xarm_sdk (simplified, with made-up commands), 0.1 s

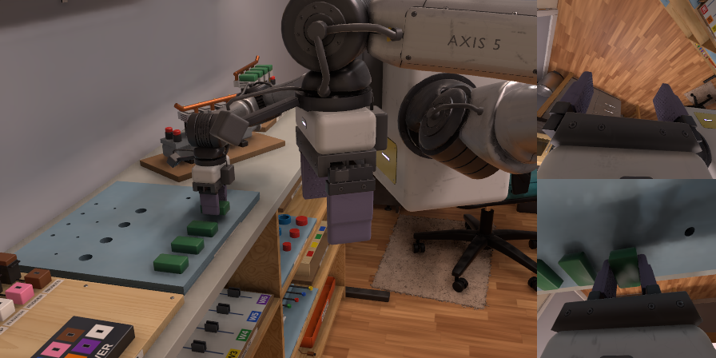R 374 -245 951, 0 0 -100, -45 -89 0, 34. L 283 440 1239, 0 0 -100, 0 -100 0, 94. Base. Camera 417 943 1476, -13 -92 -37, -99 16 -5
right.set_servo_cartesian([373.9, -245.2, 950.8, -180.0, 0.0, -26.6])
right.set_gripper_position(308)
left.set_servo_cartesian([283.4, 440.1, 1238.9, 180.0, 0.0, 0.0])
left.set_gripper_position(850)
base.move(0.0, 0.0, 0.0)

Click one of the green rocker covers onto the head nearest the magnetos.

right.set_servo_cartesian([376.2, -273.9, 968.6, -180.0, 0.0, -29.0])
right.set_gripper_position(0)
left.set_servo_cartesian([283.4, 439.9, 1238.7, 180.0, 0.0, 0.0])
